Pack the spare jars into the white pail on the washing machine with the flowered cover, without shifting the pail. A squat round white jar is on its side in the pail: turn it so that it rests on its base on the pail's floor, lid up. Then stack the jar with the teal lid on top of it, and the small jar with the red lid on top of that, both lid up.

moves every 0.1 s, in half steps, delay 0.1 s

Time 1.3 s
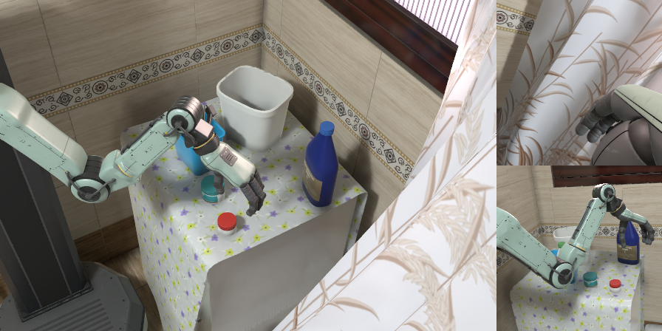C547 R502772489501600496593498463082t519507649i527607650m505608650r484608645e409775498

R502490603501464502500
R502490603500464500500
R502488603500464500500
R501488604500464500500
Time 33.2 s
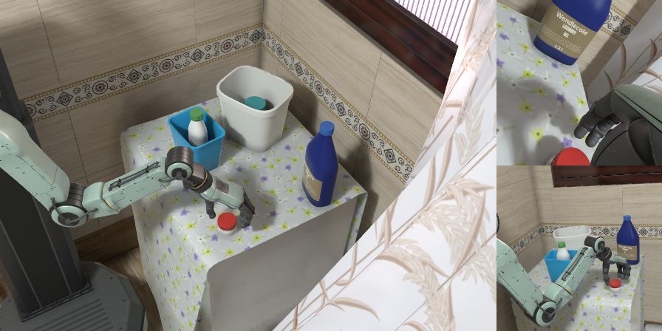C547 R495828509500600500600500498065t519513649i528598650m506598650r483600645e387806500

R497524500t500510500i500490500m500490500r500490500
Rt500511500i500489500m500490500r500489500
Rt500505500i500495500m500499500r500489500
Rt500499500i500499500m500498499r500495500
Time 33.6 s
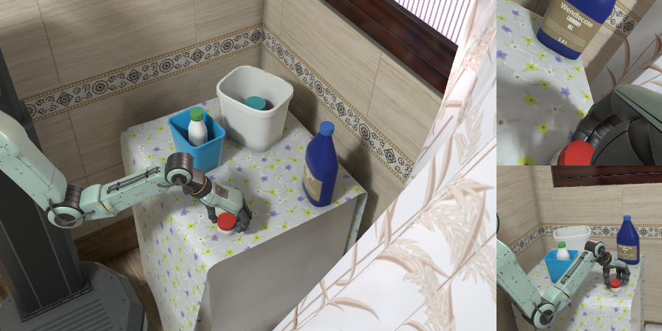C547 R495831509500600500600500498049t520521649i528588650m505590651r483587645e386807500

Rt500507498i499497499m500496498r500497500
Rt501515497i499492498m500493498
R501498502t501522496i499489498m500493498
R501490504t501520496
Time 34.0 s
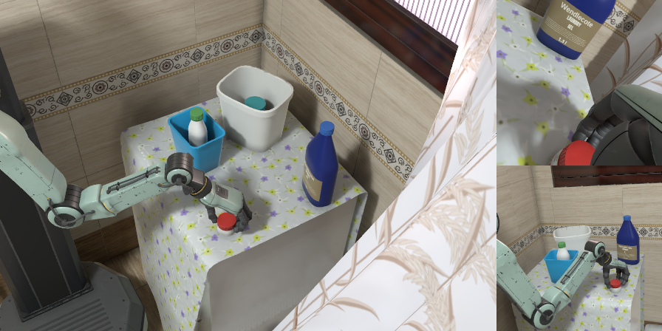C547 R495831509500600500600500498047t520522648i527587650m505590650r483584645e386807500

R502478509t501521496i500488498m500491498r500498500
R505456516
R506434525t500520496
R508418534
